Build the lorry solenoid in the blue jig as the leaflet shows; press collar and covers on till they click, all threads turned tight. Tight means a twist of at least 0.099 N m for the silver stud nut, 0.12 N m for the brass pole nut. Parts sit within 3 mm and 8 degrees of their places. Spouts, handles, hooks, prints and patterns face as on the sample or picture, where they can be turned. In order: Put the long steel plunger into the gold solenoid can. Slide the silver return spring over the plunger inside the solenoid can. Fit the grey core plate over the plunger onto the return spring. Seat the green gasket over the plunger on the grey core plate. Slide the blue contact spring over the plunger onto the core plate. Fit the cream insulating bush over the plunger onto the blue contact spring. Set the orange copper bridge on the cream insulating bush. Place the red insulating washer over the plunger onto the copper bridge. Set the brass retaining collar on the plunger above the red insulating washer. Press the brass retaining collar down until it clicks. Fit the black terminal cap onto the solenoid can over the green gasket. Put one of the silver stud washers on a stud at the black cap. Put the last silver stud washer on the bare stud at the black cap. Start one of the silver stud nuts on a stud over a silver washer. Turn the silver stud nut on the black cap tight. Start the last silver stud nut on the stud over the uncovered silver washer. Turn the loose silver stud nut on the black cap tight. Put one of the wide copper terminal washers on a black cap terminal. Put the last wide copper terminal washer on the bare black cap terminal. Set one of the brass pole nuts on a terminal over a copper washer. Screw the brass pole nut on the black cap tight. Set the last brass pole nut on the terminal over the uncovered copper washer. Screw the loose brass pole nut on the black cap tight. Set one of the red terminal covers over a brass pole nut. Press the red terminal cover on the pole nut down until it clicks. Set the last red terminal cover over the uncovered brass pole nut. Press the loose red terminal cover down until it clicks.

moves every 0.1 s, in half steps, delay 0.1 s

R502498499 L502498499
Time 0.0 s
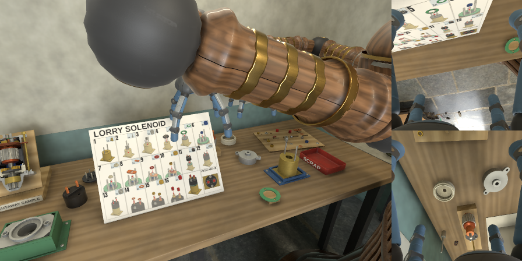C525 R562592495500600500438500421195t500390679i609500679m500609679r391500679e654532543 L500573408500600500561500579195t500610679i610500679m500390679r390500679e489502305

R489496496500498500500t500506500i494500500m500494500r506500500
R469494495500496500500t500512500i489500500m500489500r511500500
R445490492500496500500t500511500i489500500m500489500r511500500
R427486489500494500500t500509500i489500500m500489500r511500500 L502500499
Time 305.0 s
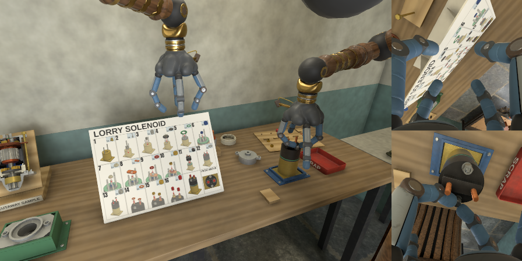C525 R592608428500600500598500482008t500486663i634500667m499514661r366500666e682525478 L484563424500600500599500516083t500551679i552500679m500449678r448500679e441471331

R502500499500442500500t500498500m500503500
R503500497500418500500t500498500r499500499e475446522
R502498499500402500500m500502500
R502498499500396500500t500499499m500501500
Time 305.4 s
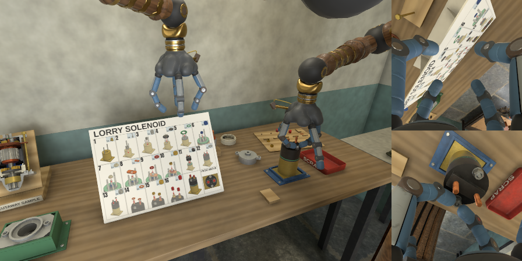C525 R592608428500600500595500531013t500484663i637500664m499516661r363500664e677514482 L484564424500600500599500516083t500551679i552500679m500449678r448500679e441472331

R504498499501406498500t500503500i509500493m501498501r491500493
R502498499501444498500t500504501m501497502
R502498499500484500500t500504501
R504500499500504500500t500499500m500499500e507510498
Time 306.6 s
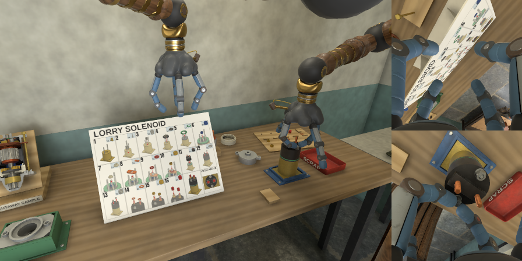C525 R592608428499600500600501500007t500487662i632500668m499513661r367500667e683524478 L484564424500600500599500516083t500551679i552500679m500449678r448500679e441471331

R502500499500518500500t500499500i506500496m500501500r495500496
R502500499501478498500m500502500
R502500499501452498500t500498500m500503500
R502500499501426498500t500498500e475452520
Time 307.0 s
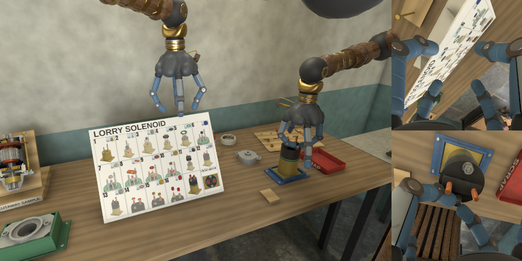C525 R592608428499600500600501493009t500486662i636500665m499514661r364500664e681522479 L484563424500600500599500516083t500551679i552500679m500449678r448500679e441471331

R502500499501406498500t500498500r499500500
R502500499501396498500t500498500
R502498499501394498500
R502498499500428500500i502500499r499500500
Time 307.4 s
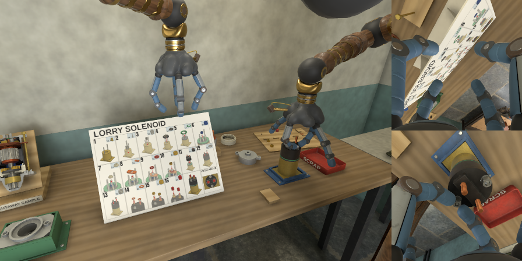C525 R592608428501600501580499560014t500483662i636500664m499516661r362500663e672507484 L484564424500600500599500516083t500551679i552500679m500449678r448500679e441471331

R502498499500472500500t500499500i505500497m500501501r496500497
Ri506500495m500502501r494500496
Ri506500495r494500496
Rt500501500i505500496m501500501r495500496
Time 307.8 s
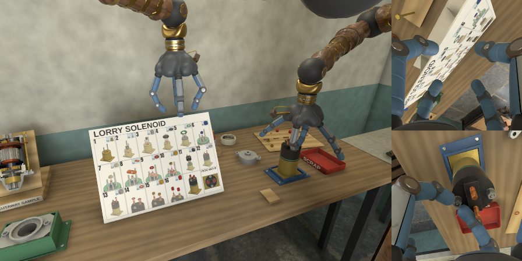C525 R592608428501600501564498577016t500482662i641500661m499517662r357500660e671505485 L484563424500600500599500516083t500551679i552500679m500449678r448500679e441471331

R502500499500502500500t500504501m501496501
hold
R502500499500504500500t500505500m500495500
R502498499500508500500t500501500m500499500r498500498
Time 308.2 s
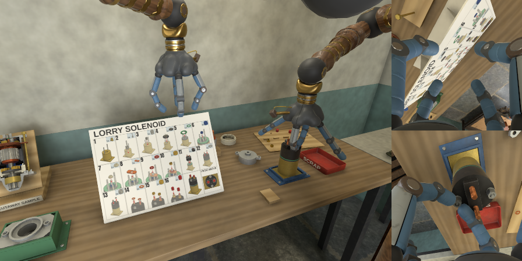C525 R592608428501600501565498576010t500485663i646500657m500515663r356500660e671505485 L484564424500600500599500516083t500551679i552500679m500449678r448500679e441471331

R502498499500522500500t500502497i499500501m500495496r499500499
R502500499499540502500t500505495i495500504m500491492r502500502
R502500499499568504500t500508494i491500507m499488490r506500505e535552485
R502500499499594504500i492500507m499489492r509500507
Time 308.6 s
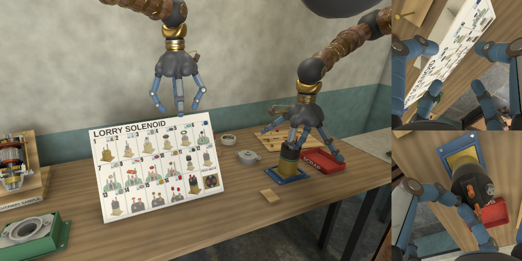C525 R592608428501600500581499559008t500486662i643500660m501514662r358500661e676511483 L484564424500600500599500516083t500551679i552500679m500449678r448500679e441471331

R502500499499606504500t500506496i492500506r509500507
R503500497499606504500i493500505m500490494
R503500497501572502500t500503498i499500501m500496497r498500499
Rt500499500i505500496m500501500r494500496
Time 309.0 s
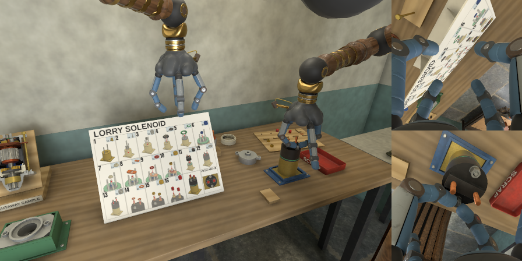C525 R592608428498600500599502486007t500487662i633500668m500513662r368500669e684526477 L484563424500600500599500516083t500551679i552500679m500449678r448500679e441471331

R502500499501486498500i505500496
R502500499501458498500t500498500i503500497m500502500e486474513
R502500499501430498500t500498500i501500499m500503500
R503500497501408498500t500498500i501500499
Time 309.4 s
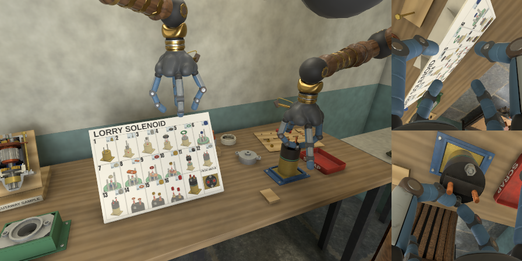C525 R592608428499600500600501502011t500485662i634500667m500515662r363500665e680520480 L484564424500600500599500516083t500551679i552500679m500449678r448500679e441472331

R502498499501396496500t500498500i501500499m500502500
R502498499501392496500t500499500i512500491m500501501r497500498e454428522
R502498499501420498500t500504500i514500488m500496501r491500493
R502498499501466498500
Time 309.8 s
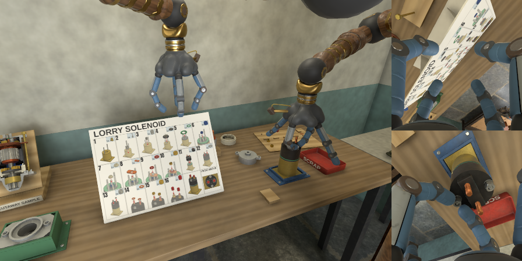C525 R592608428501600501570498571015t500483662i636500666m500517662r361500663e671506484 L484564424500600500599500516083t500551679i552500679m500449678r448500679e441472331

R502498499500496500500t500505500m500495500
R502500499500506500500t500500499m500499499
R502500499500520500500t500502497i504500496m500494495r502500502
R502500499499538502500t500505495i500500499m500490492r508500506
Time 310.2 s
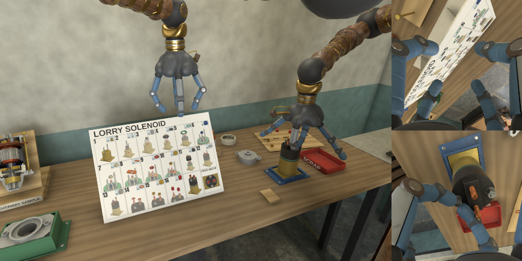C525 R592608428502600502567497574010t500486663i640500663m500515664r354500658e671506484 L484563424500600500599500516083t500551679i552500679m500449678r448500679e441471331

R502500499499564504500t500507495i496500503m500488491
R502498499498590506500i495500504r508500506
R502498499498604506500i496500503r508500506
R502500499498606506500i497500502r508500505e547582466
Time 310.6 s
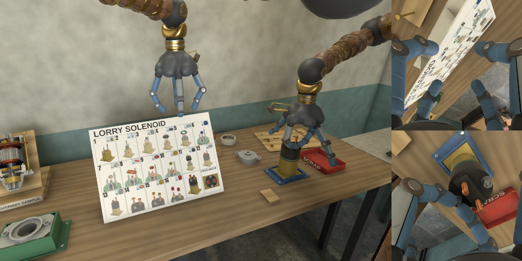C525 R592608428499600500596501528007t500487662i633500669m500513662r363500664e680518481 L484564424500600500599500516083t500551679i552500679m500449678r448500679e441472331

R502500499501580504500t500503498i499500500m500495497r502500501
R502500499501536502500t500500499i503500498m501500500r495500496
R502500499501494498500t500499500m500501500
R502500499501464498500t500498500m500502500
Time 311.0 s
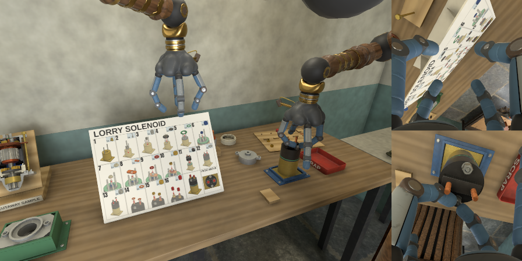C525 R592608428497600500598503482008t500486662i629500671m500513662r365500666e684526477 L484563423500600500599500516083t500551679i552500679m500449678r448500679e441471331

R502500499501436498500t500498500m500503500
R502500499501408496500t500497500m500503500
R502500499502394494500e449426527
R502498499502390494500
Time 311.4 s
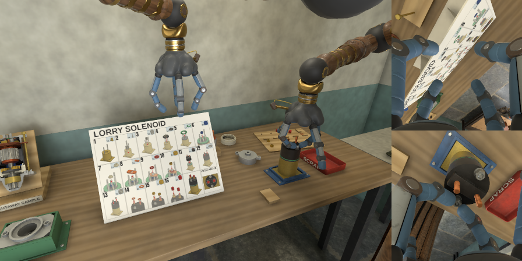C525 R592608428500600501593500537014t500483662i633500668m500516662r363500664e675512483 L484564424500600500599500516083t500551679i552500679m500449678r448500679e441471331

R502498499501416496500t500504501i513500489m500496501r491500494
R502498499502462499500t500504501
Rt500504501
R502498499500506500500t500501499i506500495m500498498
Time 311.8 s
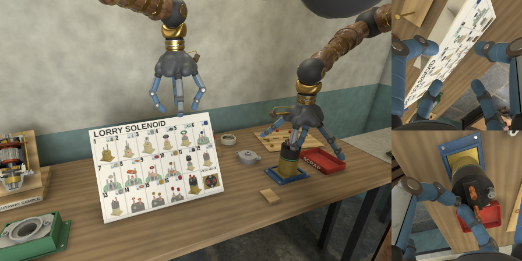C525 R592608428502600503565497576010t500485663i641500662m500515664r355500658e669504485 L484564424500600500599500516083t500551679i552500679m500449678r448500679e441471331

R502500499498518499500t500503497i501500499m500494495r504500503
R502500499498536501500t500506494i496500503m500490491r507500506
R502500499499560504500t500507494i491500507m500489491r508500506
R502500499498588506500t500507495m500489492r508500506e549566481
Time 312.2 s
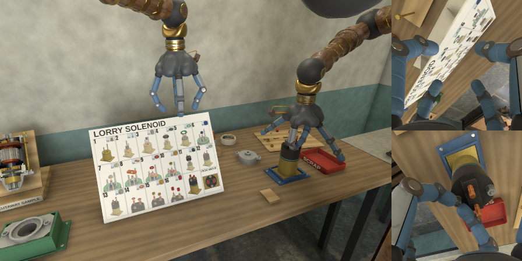C525 R592608428502600501579498562007t500486662i641500662m500513661r359500661e673509484 L484564424500600500599500516083t500551679i552500679m500449678r448500679e441471331

R502500499498604508500i492500506m500490494r508500506
R502500499500606508500i492500505r508500505
R503500497500584506500t500504498i497500502m500495497r503500502
R502500499501540502500t500500499i504500497m500500499r496500497
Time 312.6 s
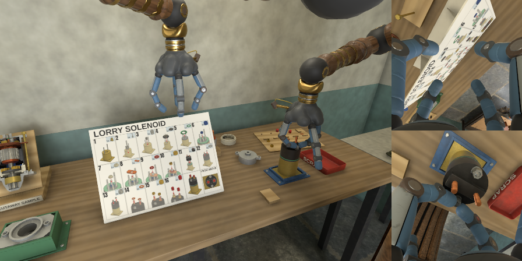C525 R592608428497600500600503491007t500486662i631500669m500513662r368500668e684525478 L484563424500600500599500516083t500551679i552500679m500449678r448500679e441472331

R502500499500498500500t500499500m500501500
R501500498501466498500t500498500m500502500
R502500499501438496500t500498500m500503500e472458519
R502500499502412494500t500498500
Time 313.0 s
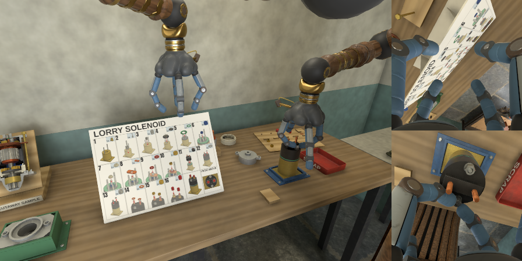C525 R592608427498600500600502499010t500485662i636500665m500514662r364500665e681521480 L484564424500600500599500516083t500551679i552500679m500449678r448500679e441472331

R502500499502396492500
R502498499502390492500
R502498499502412494500t500504500i509500492m500497501r491500493
R502498499502456499500
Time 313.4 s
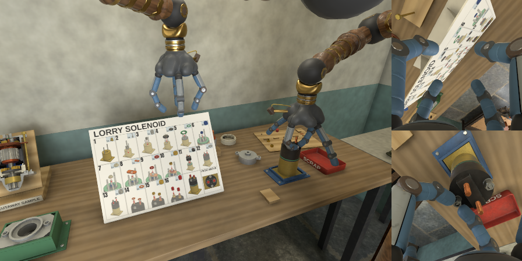C525 R592608428502600502573497568014t500483662i637500665m500516662r363500665e669505485 L484564424500600500599500516083t500551679i552500679m500449678r448500679e441471331

R502498499500492500500t500504501m500496501
R504498499500506500500t500500499m500499499
R504500499499516502500t500503497i499500502m500494495r503500502
R502500499498532501500t500506494i496500504m500491492r508500506e523528494
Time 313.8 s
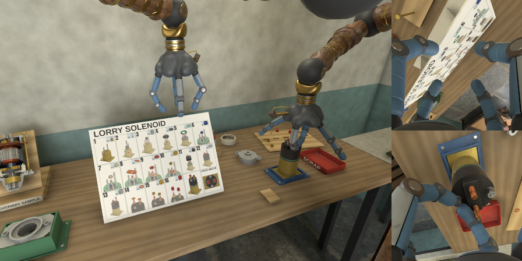C525 R592608428503600503567496574010t500485663i645500657m500514663r355500658e669505485 L484563424500600500599500516083t500551679i552500679m500449678r448500679e441471331

R502500499497558503500t500507494i492500506m500490492
R502500499498586508500t500507495i491500508r508500506
R502500499497602510500i491500507m500491494r508500506
R502500499498606508500i495500504m501491494r508500505e558582467
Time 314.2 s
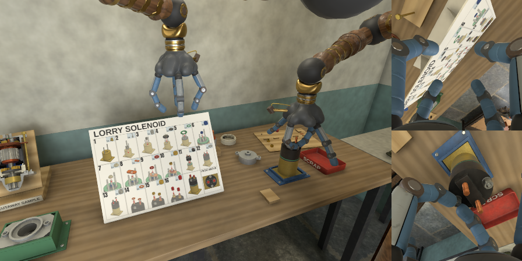C525 R592608428500600500595500531007t500487662i635500667m499513661r364500665e680517481 L484564424500600500599500516083t500551679i552500679m500449678r448500679e441471331

R502500499500588506500t500504498i497500502m501494497r503500502
R502500499501546504500t500501499i502500498m500499499r496500497
R502500499502502501500t500499500i504500497m500501500r494500496
R502502499501468498500t500498500m500502500
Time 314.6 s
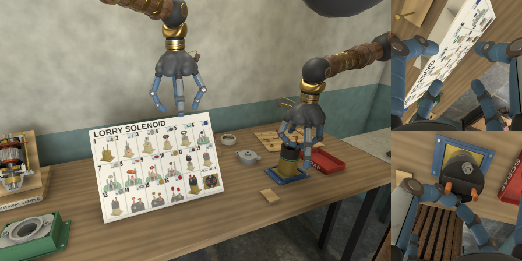C525 R592608428496600500598504481007t500486662i632500669m499513661r367500667e685526477 L484563423500600500599500516083t500551679i552500679m500449678r448500679e441471331

R502502499501440496500t500497500i501500500m500503500
R502500499502414492500i500500501
R502498499502396492500i500500501e442424529
R502498499502390492500
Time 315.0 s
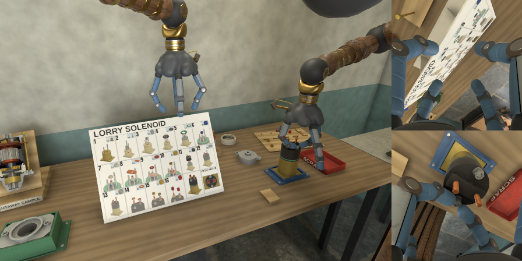C525 R592608428500600501594500533013t500483662i634500667m499516661r364500665e675512483 L484564424500600500599500516083t500551679i552500679m500449678r448500679e441471331

R502498499504408493500i501500499
R502498499503452497500i503500498r497500498
R502498499500486500500t500499500i507500495m500501501r494500495
Ri509500493m501502501r493500494
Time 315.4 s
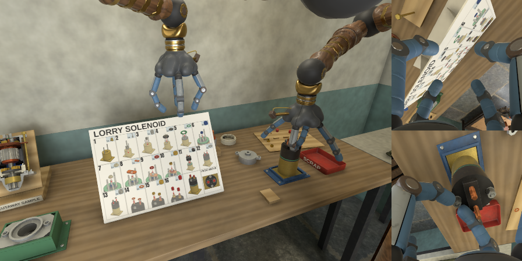C525 R592608428503600504564495576014t500483662i636500666m499516661r362500664e668504485 L484564424500600500599500516083t500551679i552500679m500449678r448500679e441471331

Rt500499501i508500494r494500495
R502500499500502500500t500504501i506500495m501497501r495500496
hold
R501498498500504500500t500505500m500496501
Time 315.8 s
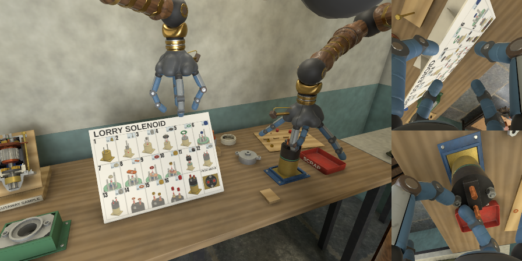C525 R592608428503600503564496576013t500484663i645500659m500517663r355500658e668504485 L484563424500600500599500516083t500551679i552500679m500449678r448500679e441471331

R502498499500506500500t500500499m500495500
R502500499500514500500t500502498i499500500m500496497r501500501
R502500499499530502500t500505495i496500503m500492493r504500504
R502500499496554505500t500509494i493500506m500489490r508500506e537544488
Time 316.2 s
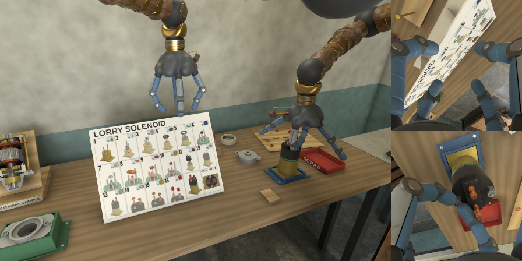C525 R592608428503600503571496570009t500485663i645500658m500514663r355500658e670506484 L484563424500600500599500516083t500551679i552500679m500449678r448500679e441471331

R502500499496582507500t500508495i492500506r508500506
R502498499497602510500i492500506r508500506
R502498499499606510500i492500506m500490493r508500506
R502500499500592508500t500504497i497500502m500493496r504500503e551576467
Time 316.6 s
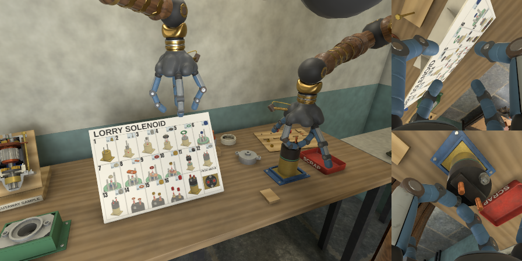C525 R592608428498600500599502513007t500487662i636500665m500513662r364500665e682521479 L484563424500600500599500516083t500551679i552500679m500449678r448500679e441471331

R502500499501550504500t500501499i502500499m500498499r498500499
R502500499502504501500t500499500i505500496m500501500r495500496
R502500499501470498500t500499500m500502500
R502500499499444496500t500498499m500502499
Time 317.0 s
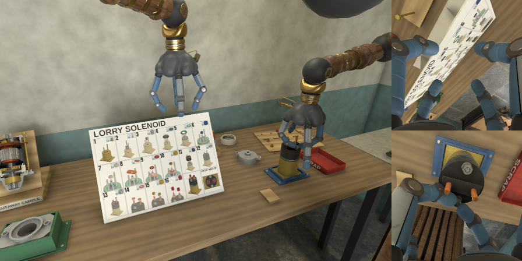C525 R592608428496600501599504486009t500485663i637500665m500514662r364500665e684524478 L484563423500600500599500516083t500551679i552500679m500449678r448500679e441471331

R502500499500416492500t500497500m500503500
R502500499503398490500t500497499
R502498499505392491500
R503498497504404493500t500504500i507500494m500497501r492500494e441436516
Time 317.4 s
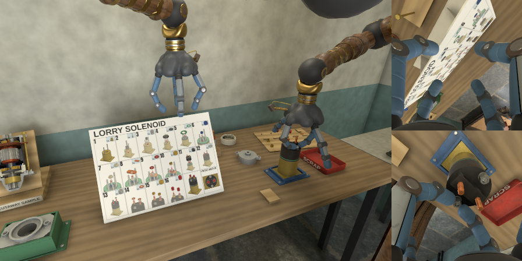C525 R592608428502600501587498550015t500482662i639500663m500517662r362500664e671508484 L484564424500600500599500516083t500551679i552500679m500449678r448500679e441471331

R502498499503448497500t500504501m500496501
R502498499t500504501
R502498499500504500500t500502500m500501500
R502500499500512500500t500502498i500500501m500496497r501500501
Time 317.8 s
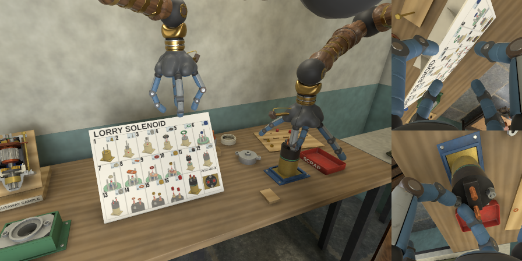C525 R592608428503600504565495576010t500486663i645500658m500515664r355500658e667504485 L484563424500600500599500516083t500551679i552500679m500449678r448500679e441471331

R502500499498530501500t500505495i497500503m500491493r507500506
R502500499496552505500t500507494i492500506m500487491
R504500499495580509500i492500506r508500506
R504498499495600511500i492500506r508500506e570576472
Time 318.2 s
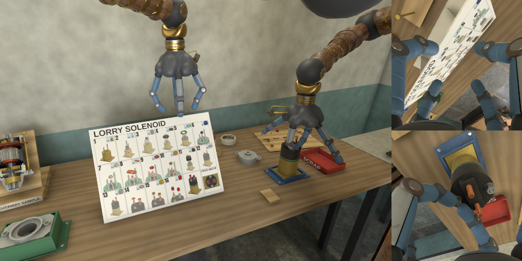C525 R592608428502600501585498553007t500487662i640500662m500514662r360500663e675511483 L484564424500600500599500516083t500551679i552500679m500449678r448500679e441471331

R502498499497606512500t500507495i492500506m500490493r508500506
R502500499501596511500t500505496i495500503m500493495r504500503
R502500499502554507500t500501499i502500499m500498499r498500499
R502500499500508500500t500499500i506500496m500501500r495500496
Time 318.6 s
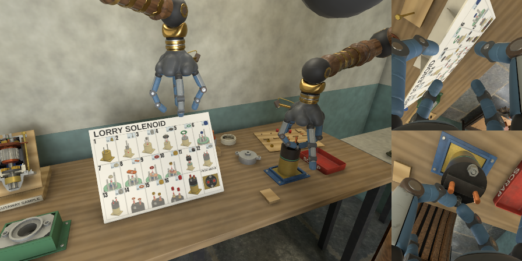C525 R592608428494600501598506483007t500486662i632500668m500513662r368500668e686526477 L484563424500600500599500516083t500551679i552500679m500449678r448500679e441471331

R502500499499474496500t500498500m500502500
R502500499500448494500t500498500i502500498m500502500
R502500499502420492500t500498500m500503500e452438528
R502498499503398490500t500498500
